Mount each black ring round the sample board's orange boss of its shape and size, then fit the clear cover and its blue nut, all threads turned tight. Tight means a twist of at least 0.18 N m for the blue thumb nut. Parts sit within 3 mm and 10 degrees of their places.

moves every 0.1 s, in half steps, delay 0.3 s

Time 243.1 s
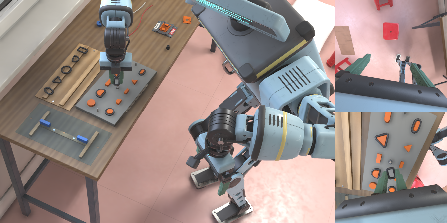C552 R478849553500600500600500494021e481778628 L548794422500600500456500590110e625740416

R520520499500538500500
R514520499500536502500
R508520500500532500500
R502512500500520500500
hold
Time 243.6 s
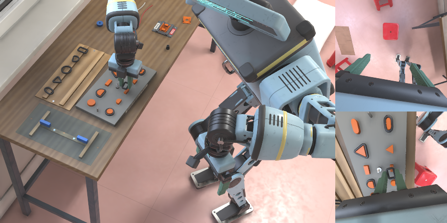C552 R485855553500600500592500460021e481782627 L548795422500600500456500590110e625740416

R500500500
hold
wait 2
R500514500500502500500
R500528502e500508494
R500528502e498504494
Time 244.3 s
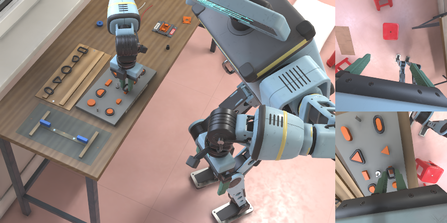C552 R485857552500600500588500452021e481783627 L548795422500600500456500590110e625740416

R498520500500500500500e498504496
R500512502
hold
hold
hold
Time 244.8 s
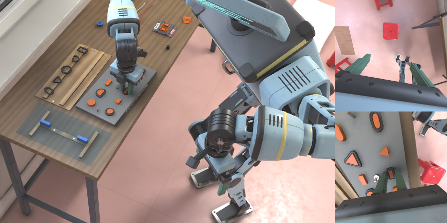C552 R485862553500600500587500451021e480784626 L548795422500600501456500590110e625740415

R500504500500500500510
R500504500500500500507
hold
hold
R500496500
R492470502500494498500
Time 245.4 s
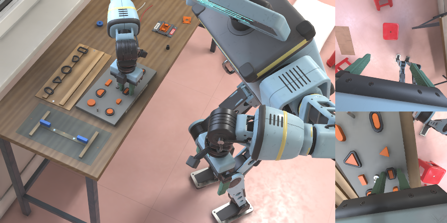C552 R485862553500600500587500451028e481784626 L548795422500600500456500590110e625740416

R478442503500484500517
R454438507500476500500
R430450510500468500500
R415466515500466500500
R409478517500466500500
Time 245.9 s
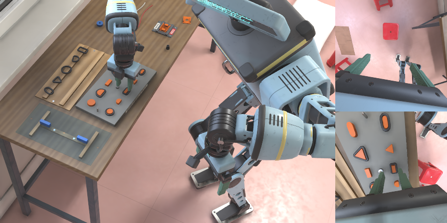C552 R480853553500600500592500461045e481780628 L548795422500600500456500590110e625740416

R405488517500464500500e500490498
R403496518500464500500
R403500518500464502500
R403504518500464502500
R405504515500464500500
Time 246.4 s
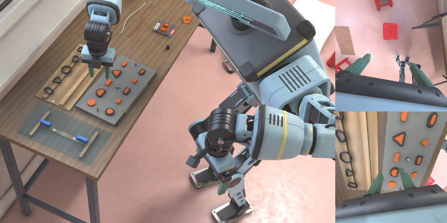C552 R457847557501600500599499490045e482778629 L548794422500600500456500590110e625740416

R405508517500464500500
R407518517500464502500
R415528515500466502500
R432538510500468502500
R454542507500474502500
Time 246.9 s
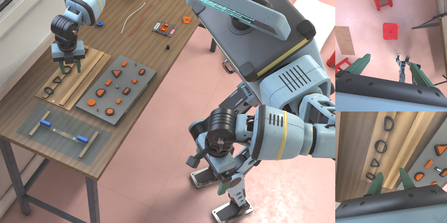C552 R431848562501600501597499523045e479780622 L548795422500600500456500590110e625739415

R478528505500484502500
R494510502
hold
hold
R500516494500498500500
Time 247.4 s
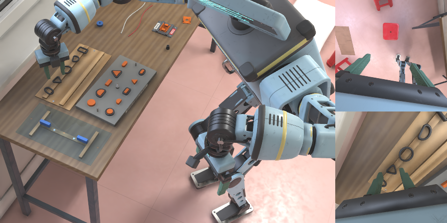C552 R418856564500600500590499544045e477787611 L548795422500600500456500590110e625739415

R502528492498494500500
R504532494
R502524498
R500514498
hold
